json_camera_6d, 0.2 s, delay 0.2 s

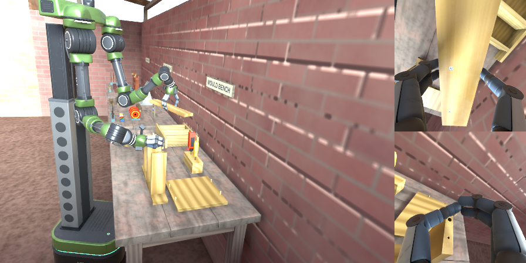R -162 61 1222, 97 12 21, 24 -38 -89, 0, tips 0 -7 129, 12 5 129, -12 8 131. L -185 -173 1730, -11 94 34, 72 -15 67, 68, tips 0 43 145, 12 -43 146, -12 -43 146. Base. Camera 745, 8 -95 -31
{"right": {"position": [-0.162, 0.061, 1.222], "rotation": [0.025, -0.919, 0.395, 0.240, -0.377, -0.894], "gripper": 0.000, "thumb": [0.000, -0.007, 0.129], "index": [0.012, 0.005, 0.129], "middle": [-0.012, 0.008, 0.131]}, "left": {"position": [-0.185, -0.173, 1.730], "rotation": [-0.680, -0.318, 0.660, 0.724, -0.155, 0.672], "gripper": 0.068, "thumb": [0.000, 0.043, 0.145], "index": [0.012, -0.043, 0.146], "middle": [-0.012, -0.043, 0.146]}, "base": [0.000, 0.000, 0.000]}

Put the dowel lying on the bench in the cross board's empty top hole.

{"right": {"position": [-0.164, 0.068, 1.224], "rotation": [-0.012, -0.914, 0.404, 0.208, -0.398, -0.893], "gripper": 0.000, "thumb": [0.000, -0.005, 0.128], "index": [0.012, 0.004, 0.129], "middle": [-0.012, 0.002, 0.128]}, "left": {"position": [-0.185, -0.174, 1.730], "rotation": [-0.680, -0.319, 0.660, 0.724, -0.154, 0.672], "gripper": 0.053, "thumb": [0.000, 0.007, 0.137], "index": [0.012, -0.011, 0.139], "middle": [-0.012, -0.011, 0.139]}, "base": [0.000, 0.000, 0.000]}
